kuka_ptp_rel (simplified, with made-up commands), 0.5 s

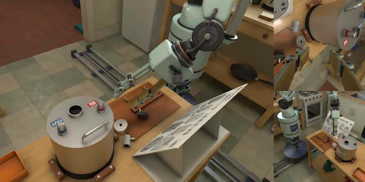R joints -33 38 121 -80 38 55, 734 211 199, 49 -41 -77, 61 -47 64, 67. Torso joints 148. Camera 1094 581 720, -54 -49 -69, -73 68 9

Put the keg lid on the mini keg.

PTP_REL {A1 0.93, A2 1.41, A3 3.73, A4 -14.40, A5 -2.72, A6 -20.44}
